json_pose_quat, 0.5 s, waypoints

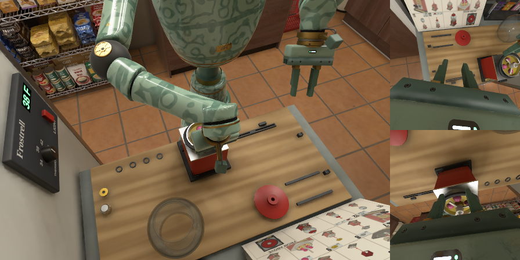R 480 -187 189, -24 1 -97, -1 -100 -1, 49. L 461 89 291, 52 -22 -83, -38 -92 1, 34. Base. Camera 787 -321 792, -53 16 -84, 34 94 -4
{"right": {"position": [0.480, -0.187, 0.189], "rotation": [0.005, -0.993, 0.005, 0.120], "gripper": 0.049}, "left": {"position": [0.461, 0.089, 0.291], "rotation": [0.061, 0.937, -0.186, 0.289], "gripper": 0.034}, "base": [0.000, 0.000, 0.000]}

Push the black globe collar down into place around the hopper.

{"right": {"position": [0.481, -0.187, 0.176]}}
